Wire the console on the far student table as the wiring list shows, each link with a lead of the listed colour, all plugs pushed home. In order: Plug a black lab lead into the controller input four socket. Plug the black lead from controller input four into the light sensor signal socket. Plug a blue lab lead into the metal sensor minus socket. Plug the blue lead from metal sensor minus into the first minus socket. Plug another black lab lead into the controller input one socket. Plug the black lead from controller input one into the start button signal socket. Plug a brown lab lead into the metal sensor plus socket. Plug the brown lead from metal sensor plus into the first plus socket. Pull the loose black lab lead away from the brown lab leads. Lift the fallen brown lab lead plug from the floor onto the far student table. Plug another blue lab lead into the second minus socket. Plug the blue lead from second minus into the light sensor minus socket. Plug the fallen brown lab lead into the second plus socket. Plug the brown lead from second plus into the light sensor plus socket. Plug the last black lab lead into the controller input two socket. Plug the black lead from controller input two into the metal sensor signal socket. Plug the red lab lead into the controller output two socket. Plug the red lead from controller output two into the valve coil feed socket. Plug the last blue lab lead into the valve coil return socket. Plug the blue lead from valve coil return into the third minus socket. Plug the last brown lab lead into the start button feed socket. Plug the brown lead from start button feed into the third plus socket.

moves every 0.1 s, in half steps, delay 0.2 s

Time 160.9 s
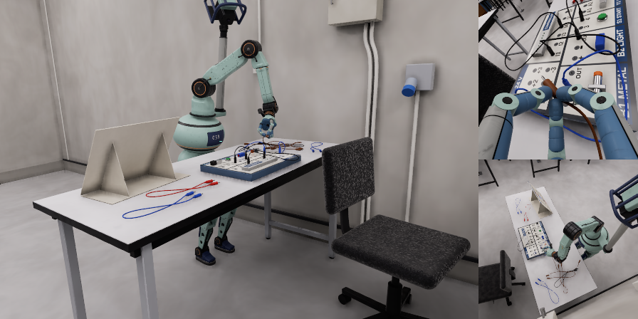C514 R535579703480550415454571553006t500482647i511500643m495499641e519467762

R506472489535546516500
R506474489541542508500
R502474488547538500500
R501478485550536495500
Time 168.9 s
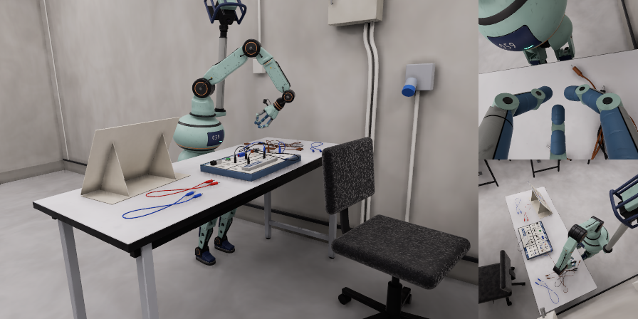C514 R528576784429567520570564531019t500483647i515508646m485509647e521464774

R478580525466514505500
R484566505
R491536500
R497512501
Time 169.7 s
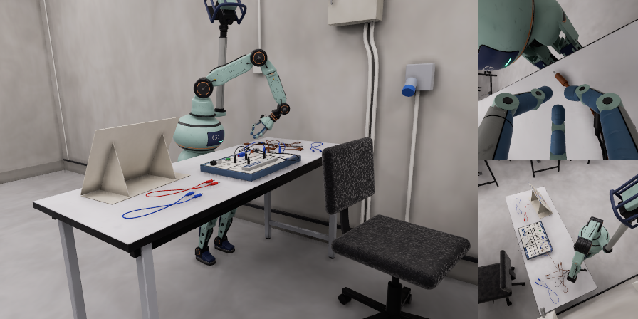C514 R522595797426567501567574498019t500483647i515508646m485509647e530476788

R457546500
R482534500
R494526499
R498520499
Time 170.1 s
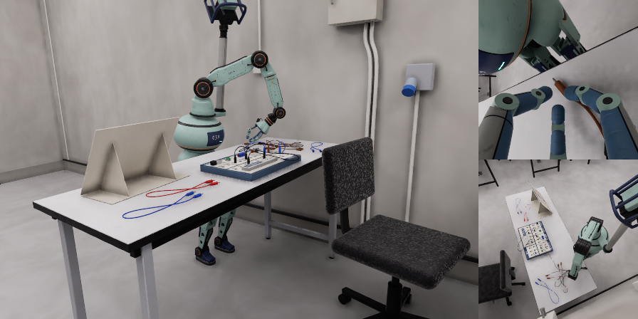C514 R515602797426567501567574498019t500483647i515508646m485509647e531480788

R500510500
R500504500
Ri499502501
Ri499503501m501502501
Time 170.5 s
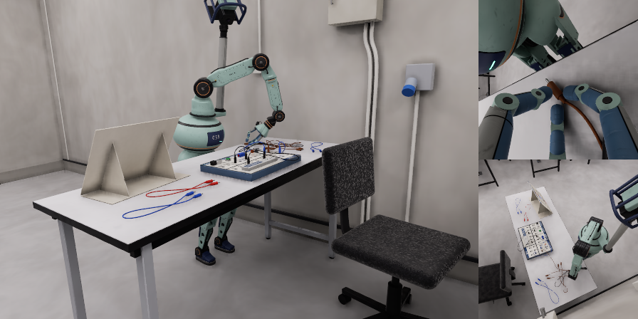C514 R515606797426567501567574498018t500483647i515507646m485507646e533483788

Ri490497499m510496499
Ri482492490m517492491
Ri484492490m515493491
Ri488494491m511495492
Ri490499494m509500495
Ri491501495m509502496
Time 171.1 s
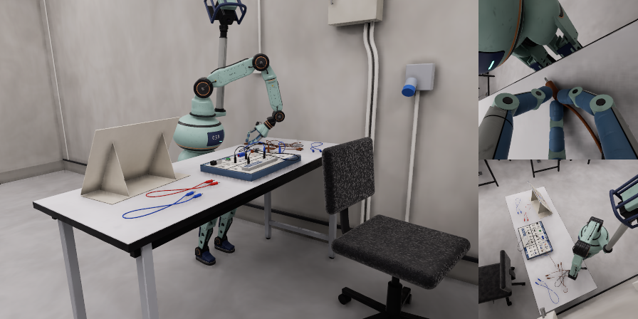C514 R515607797426567501567574498007t500483647i508501643m491501644e533483788

hold
hold
Ri490499495m509500496
hold
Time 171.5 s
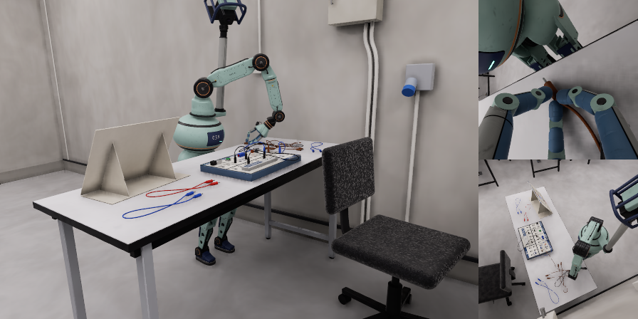C514 R515607797426567501567574498007t500483647i508502643m491502643e533483788

hold
hold
R500496500
R500490500
R500482500
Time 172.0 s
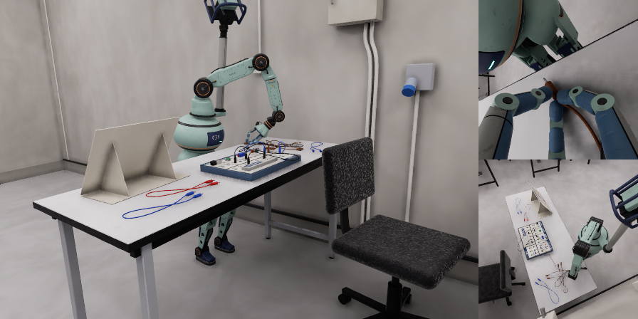C514 R515607797426567501567574498007t500483647i508502643m491502643e533483788

R501472498503498499500
R504442493510498498500
R507412483519500494500
R507396474529500488500
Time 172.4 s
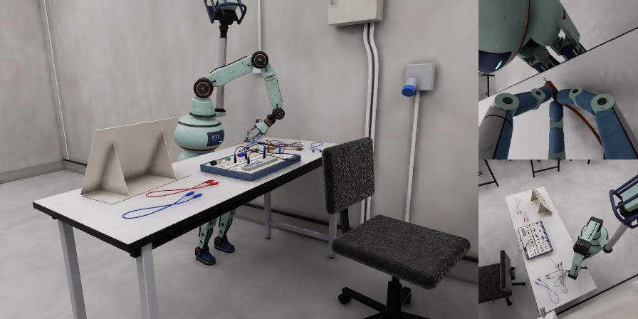C514 R515603797426567501567574499007t500483647i508502643m491502643e531480788

R509392466535502485500
R517398450538506479500
R522414432535510476500
R528440411532514474500
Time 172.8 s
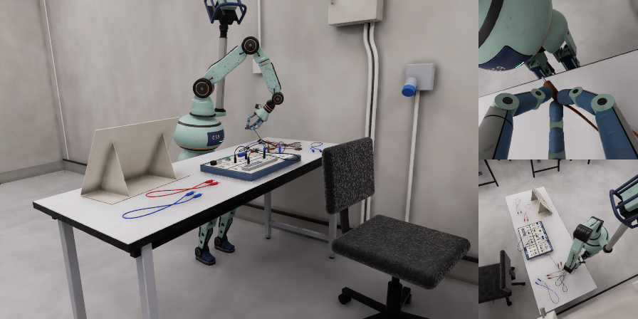C514 R517579791434573518575564515007t500483647i508502643m491502643e519460779

R534466396529518475500
R538486389527516474500
R539496387525512470500
R538502389522508466500
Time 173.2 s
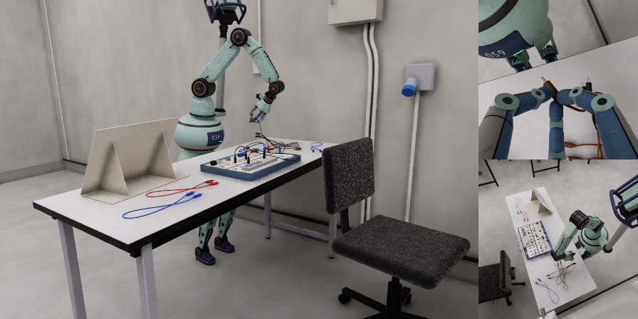C514 R524567771453577543588543518007t500483647i508502643m491502643e505450764

R537502391518504462500
R537502391514500460500
R537502391511498458500
R539502392507494456500
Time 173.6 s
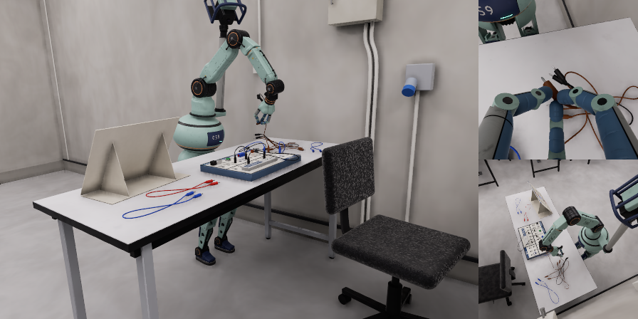C514 R533567747477579557597515519007t500483647i508502643m491502643e501454749

R540502390504492454500
R539502392500490453500
R537502391496488451500
R539502392492484451500
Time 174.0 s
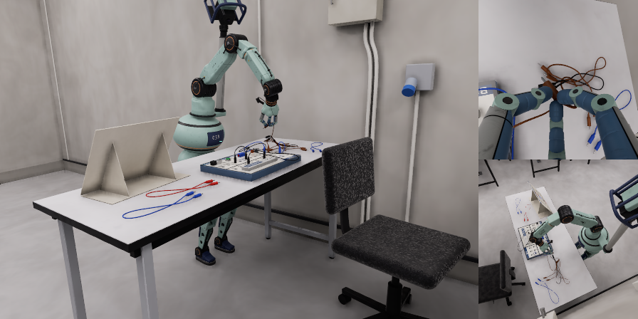C514 R541567723500580561595482524007t500483647i508502643m491502643e498461736

R541502391488482451500
R540504393486480450500
R539508392484480449500
R539522396480478451500
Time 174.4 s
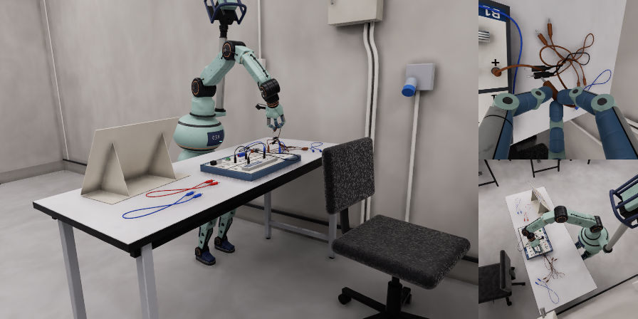C514 R550567699522579557579452538007t500483647i508502643m491502643e495470725

R537538404479478453500
R525560439485486468500
R513576471492494485500
R506570492
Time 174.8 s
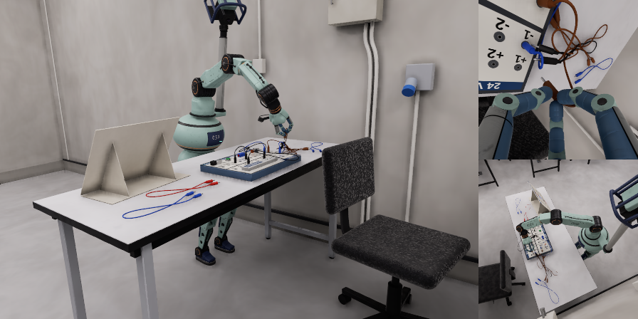C514 R557571679538577552554436555007t500483647i508502643m491502643e493487714

R504552500
R504528502
R501510503500500500500
hold
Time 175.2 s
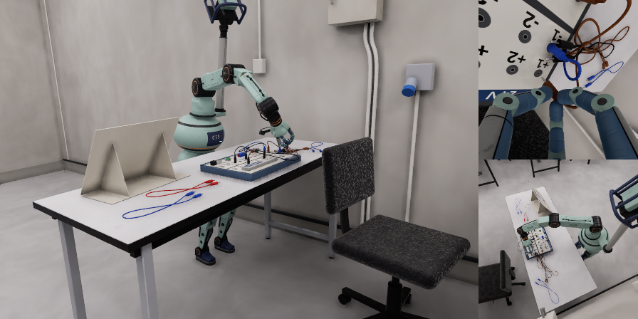C514 R558586675541576551548434558007t500483647i508502643m491502643e494500711

R500500500
hold
R500502500499500497500
R500506500499500493500
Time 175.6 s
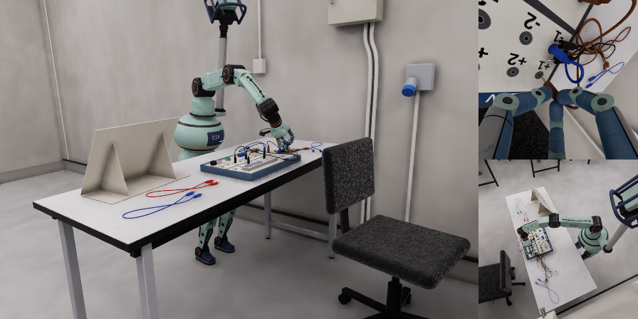C514 R559586675541575551548434558007t500483647i508502643m491502643e494501711

R501510498499500488500
R498510499500500491500
R498508499
R500508500
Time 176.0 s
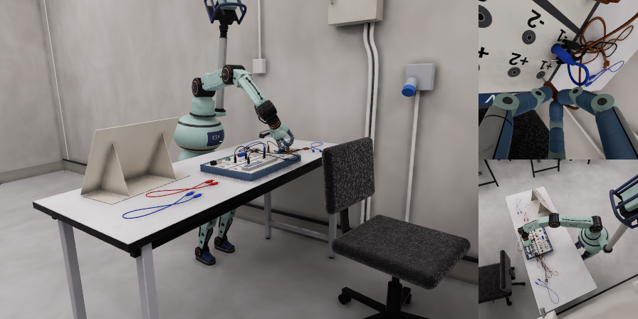C514 R559588675546573551544432559007t500483647i508502643m491502643e493501710

R502508501
R500508500
R500506500
hold
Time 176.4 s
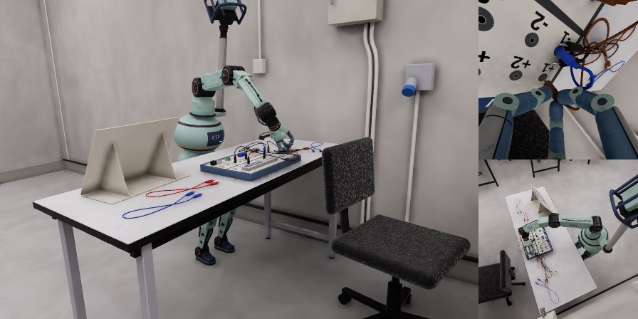C514 R559589675546573551544432559007t500483647i508502643m491502643e493502710

hold
R497506501
R496510500
R496514498
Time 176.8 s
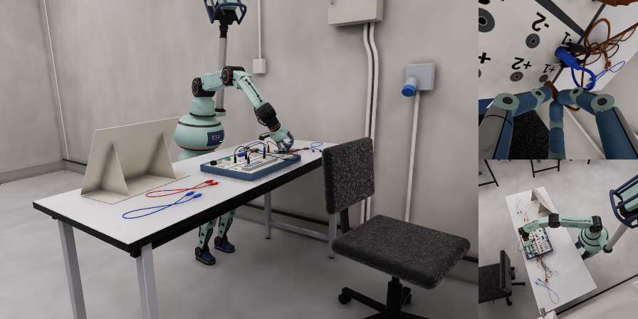C514 R559589675546573551544432559007t500483647i508503643m491502643e493503710

R498516499
R500516500
R500518500
R498520499i490495494
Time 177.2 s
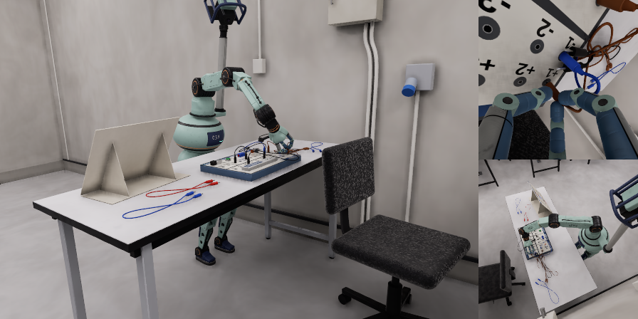C514 R558591675546573551543432559008t500483647i508505643m491504644e493504709

R500522500m510495495
R500524500i491492494
R502520501
R501520503
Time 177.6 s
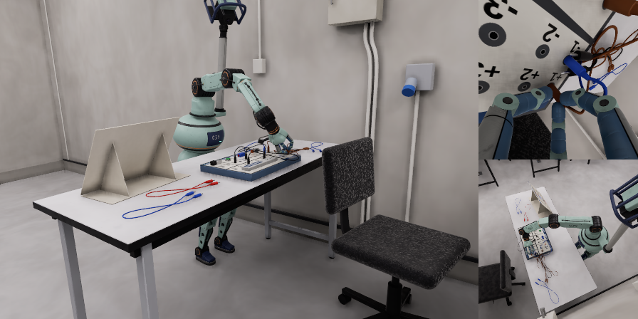C514 R558593674546573551543431559009t500483647i508507643m491506644e493506709

R501520503
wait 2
R503508504i508500504m493502503
R503500504i510501505m491502504
R503496504i511501505m490503504
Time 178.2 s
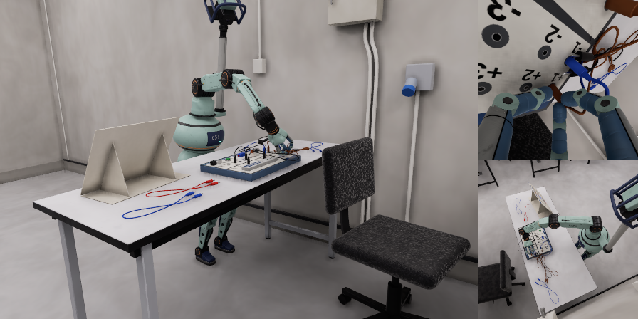C514 R557594674547572551543431559011t500483647i508508643m491507644e492507709

R502490501m493502503
R500488500500500500500i500501500m500501500
R500490500i497500499m503499499
R498486495
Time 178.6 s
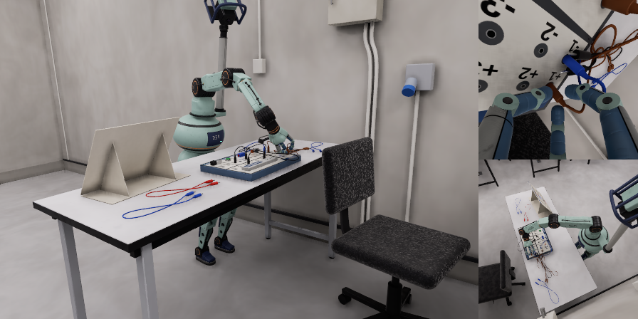C514 R558592675546573551543432559022t500483647i518509648m482509648e493505709

R494480490
R486470484
R482458479
R489434487497498501500
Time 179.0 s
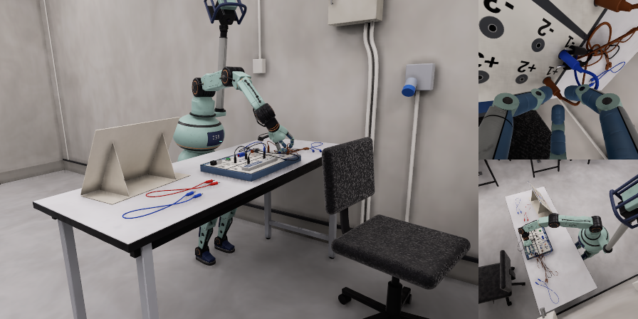C514 R557589674546573551544432558019t500483647i515509647m484509647e492503709

R498414508494496503500
R509424548492490507500
R515450584493482510500
R520480605492478511500
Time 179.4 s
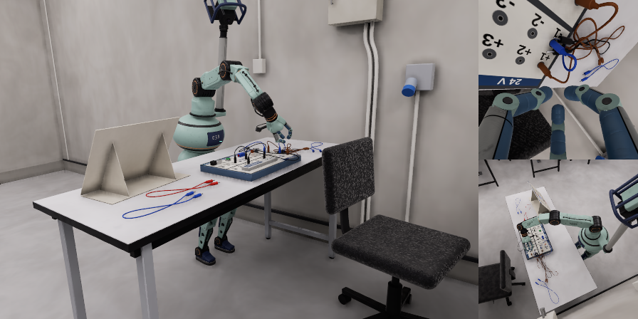C514 R555576672545574549543433561019t500483647i515509647m485509647e490493711

R520498612492474511500
R518508616492472511500
R518510613490470511500
R520510612489468508500
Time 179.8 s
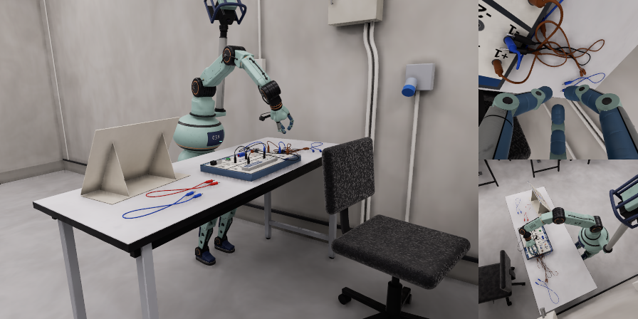C514 R558570693532580550538441571019t500483647i515509647m485509647e496476723

R520510612488466505500
R519512614487464504500
R519512611487462502500
R519512611488462501500
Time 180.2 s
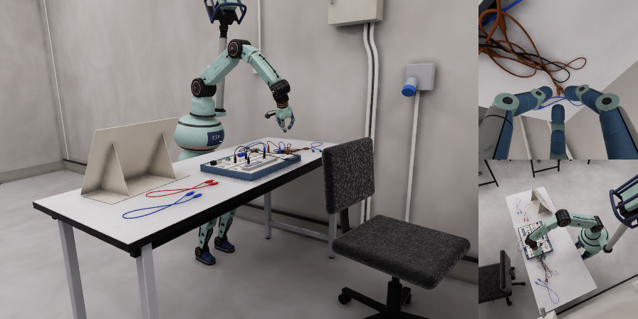C514 R562572718515586549523449583019t500483647i515509647m485509647e503467735

R519514611487460500500
R519526609488460498500
R518542600489462499500
R511566569491468500500
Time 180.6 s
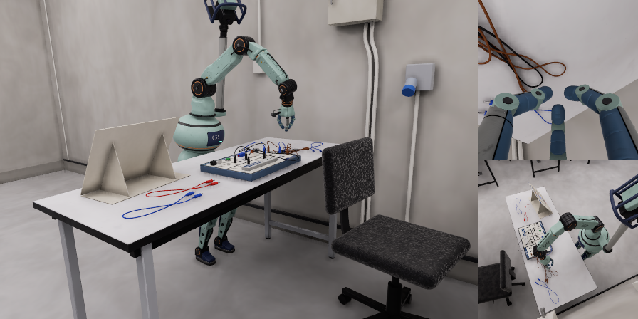C514 R566575739503590543502457590019t500483647i515509647m485509647e509462749

R506584539491476500500
R503580515496488500500
R501560503
R501534498500500500500
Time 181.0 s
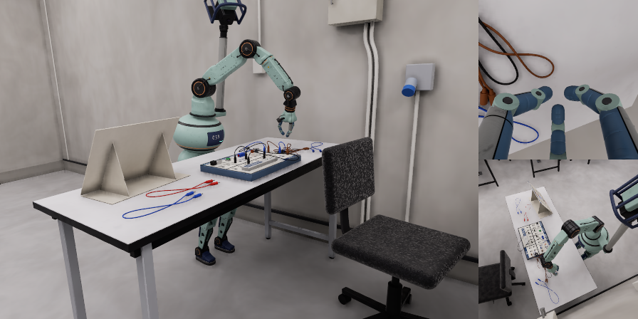C514 R569589758492594534476465591019t500483647i515509647m485509647e518468757

hold
hold
hold
R495516497
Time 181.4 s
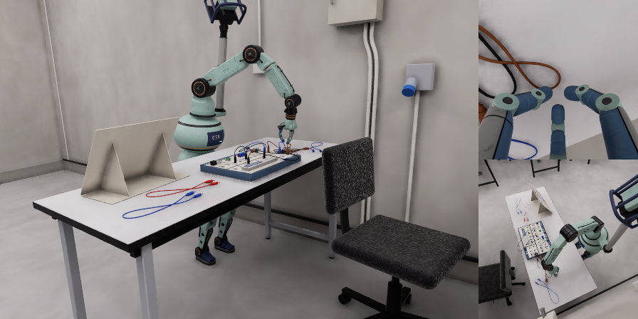C514 R569598758491594533475466590019t500483647i515509647m485509647e521474756

R489532494
R493534496497500501500
R496526498
R500518500500500500500
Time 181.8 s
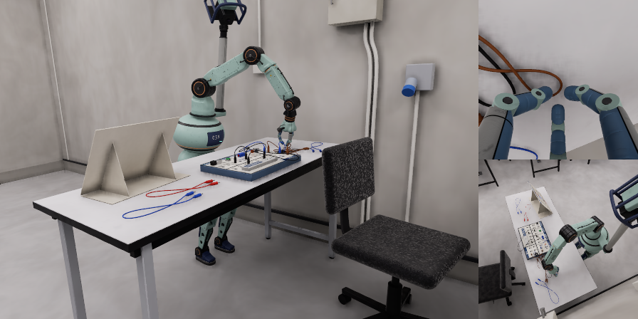C514 R568602757491594533475466590019t500483647i515509647m485509647e522475755

R499512502
R494506511
R489502521
R486502527
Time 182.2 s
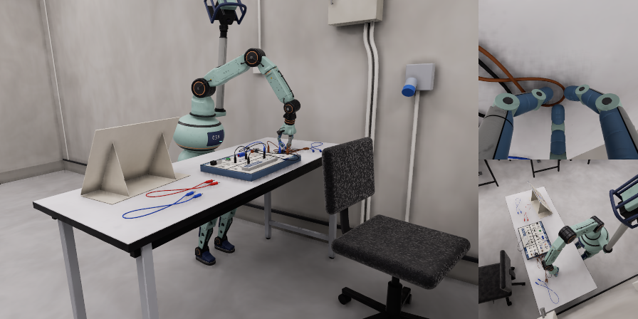C514 R568605757491594533475466591018t500484646i515509647m485509647e523478755

R483502527t500498501
R479502536t500497501
R473502547
R470502550
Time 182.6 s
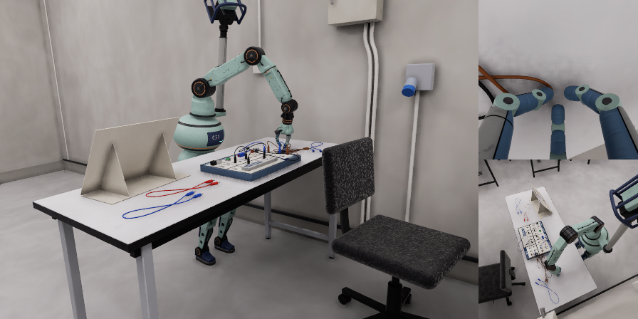C514 R565605763491594532475466591018t500484646i515509647m485509647e523476757

R466502548t500497501
R465502549
R465502549
R463502549
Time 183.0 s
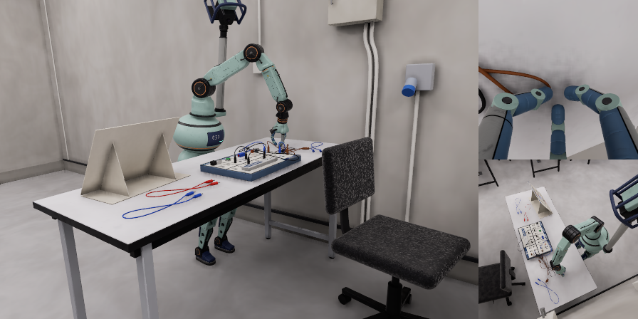C514 R558605773491594532475467591019t500483646i515509647m485509647e522471762

R464502547
R465502549
R465502549
R469502551
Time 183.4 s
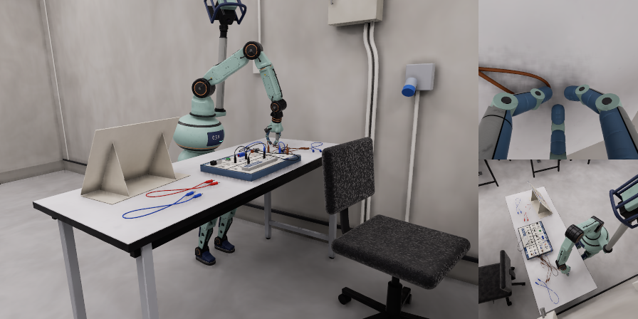C514 R551605783491594532475467591019t500483646i515509647m485509647e522468767

R472502549
R483502532t500498502
hold
hold
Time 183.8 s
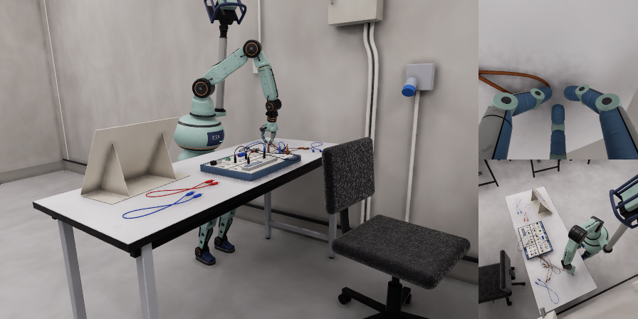C514 R545605793491594532475466591019t500482646i515509647m485509647e521465772

hold
Rt500498501
hold
R499504502500500500500
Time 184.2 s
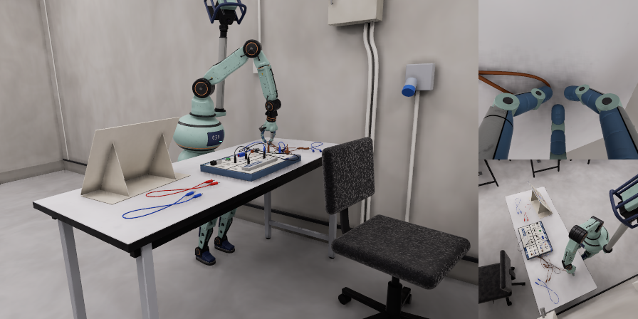C514 R545605794491594532475466591019t500483647i515509647m485509647e521465773

hold
hold
R494504512
R484502530t500498501
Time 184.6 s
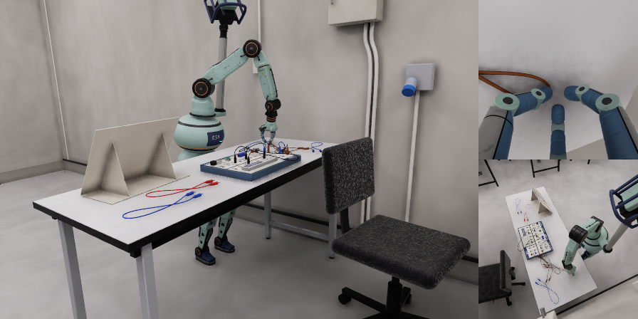C514 R545605794491594532475467591019t500483647i515509647m485509647e521465773

R482502547t500498501
R485504555t500498500
R492504559
R498504560
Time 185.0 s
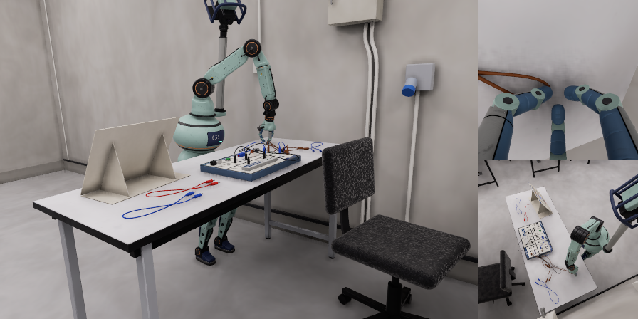C514 R543605801491594532475467591019t500483647i515509647m485509647e521464776

R504502561
R509502561
R512504558
R517504558t500499501
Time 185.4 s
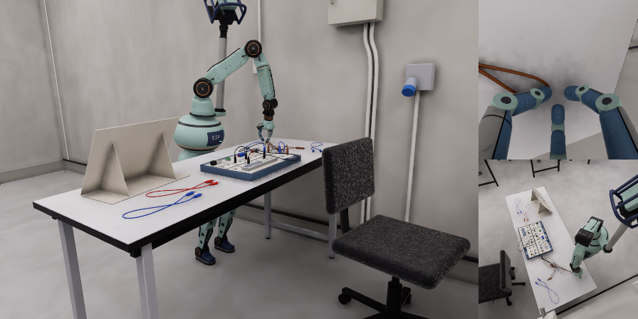C514 R543605813491594532475467591019t500482646i515509647m485509647e522464785

R517502558
R517502558
R519504559
R519504559
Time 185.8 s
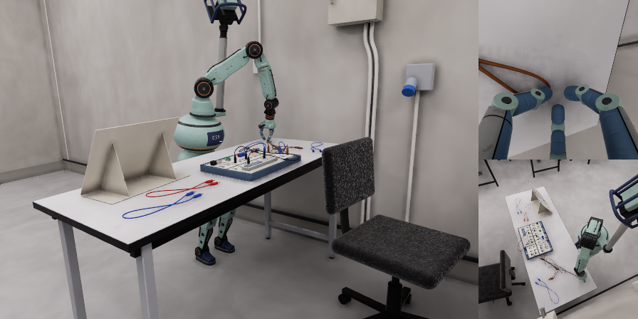C514 R546605825491594532475467591019t500483646i515509647m485509647e523465793

R517504558
R517504558
R514504546
hold
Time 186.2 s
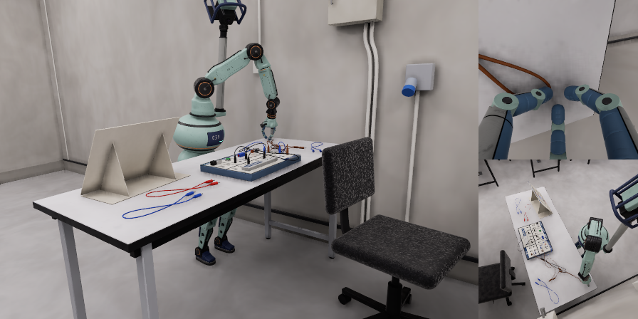C514 R550605837491594532475467591018t500484646i515509647m485509647e524467801

hold
Rt500497502
hold
Rt500496502
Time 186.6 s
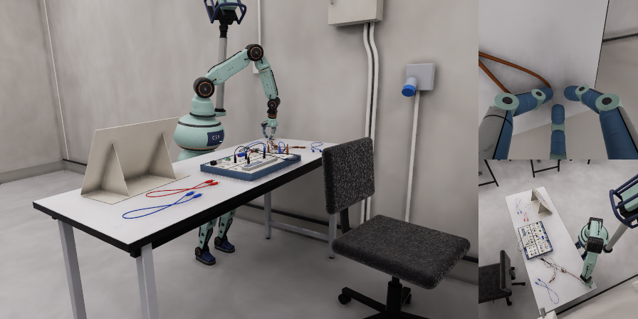C514 R551605841491594532475466591018t500484646i515509647m485509647e524468804

hold
R500502500
R501500494t500495502
R499492488
R498482486
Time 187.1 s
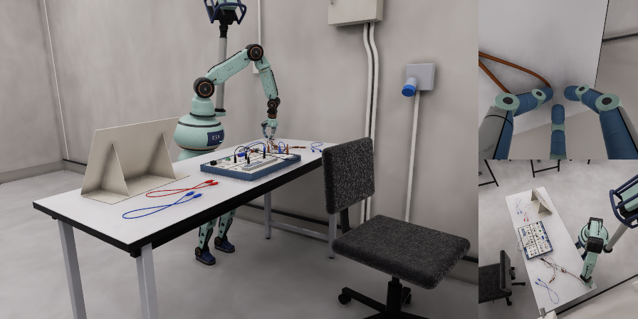C514 R551605841491594533475466591018t500484646i515509647m485509647e524468804

R499462484t500499500
R499444481t500503499
R501442464494500503500
R505458439486502509500
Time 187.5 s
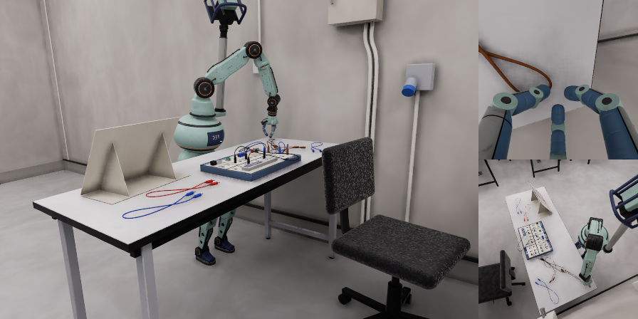C514 R551601838491594533475466591021t500479648i515509647m485509647e522464801

R506472429477504513500t500501499
R508478429466504514500
R507478431456504511500
R506478433447504506500
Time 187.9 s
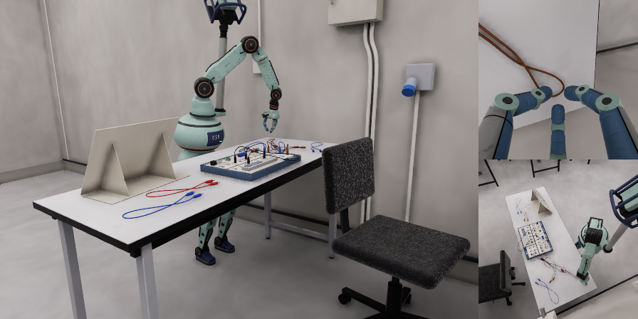C514 R551590825485597521479476595019t500483647i515509647m485508647e517457796

R505478435441502501500
R505478435436500493500
R504478437435498486500
R503480438436496480500
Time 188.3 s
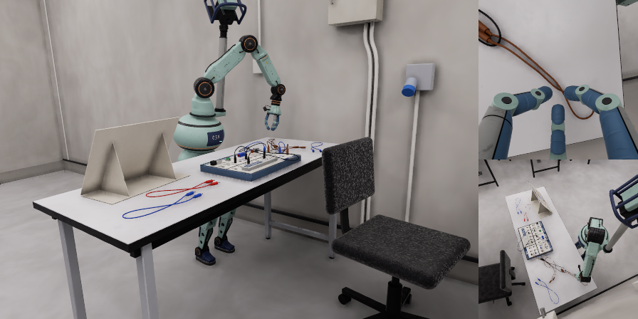C514 R552586809482597484482513598019t500483646i515509647m485508647e515455799

R505482439437492474500
R503482438440490468500
R504482441452488470500
R503482443466490478500
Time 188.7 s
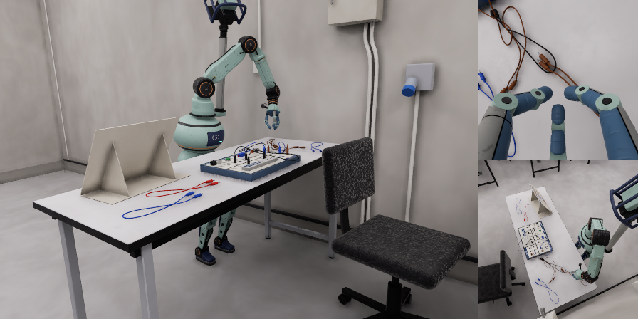C514 R553581794497581442485557581019t500483646i515509647m485508647e515456806

R502488458481494488500
R501494480
hold
R500500500498500499500
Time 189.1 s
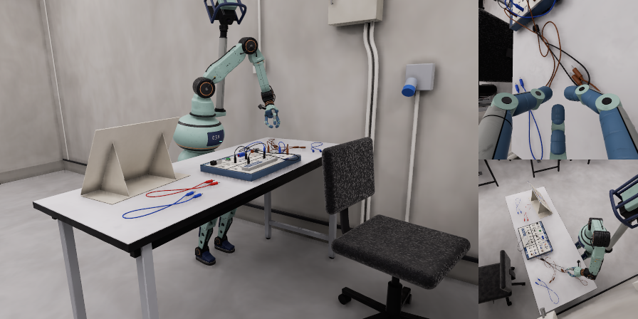C514 R553577783511568427490574567019t500483646i515509647m485508647e515457808

hold
hold
R500490500501512489500
R500474500505530473500
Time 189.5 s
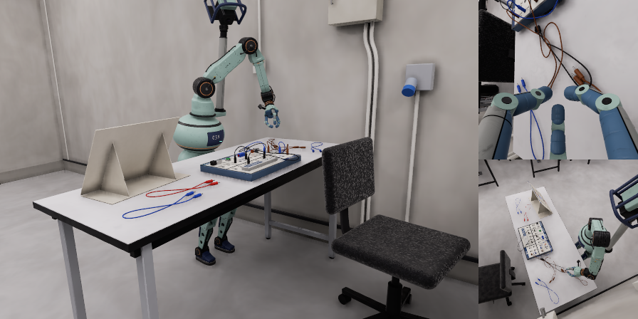C514 R553577783511567426490575566019t500483646i515509647m485508647e515457808

R505464496506542463500
R508468489507546461500
R515476481506548463500
R518484474505550464500
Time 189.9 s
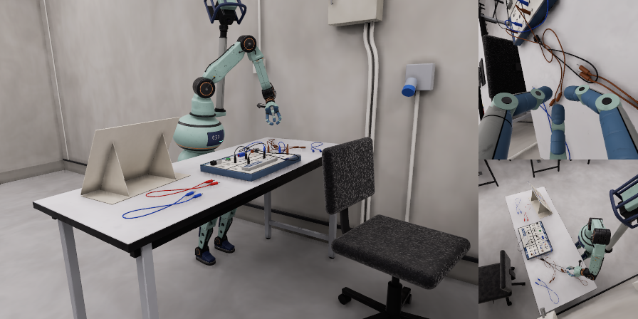C514 R553572782509567426515572567019t500483646i515509647m485508647e513455806

R520490470502550465500
R522494471502550467500
R522498471502550467500
R521498468500552466500
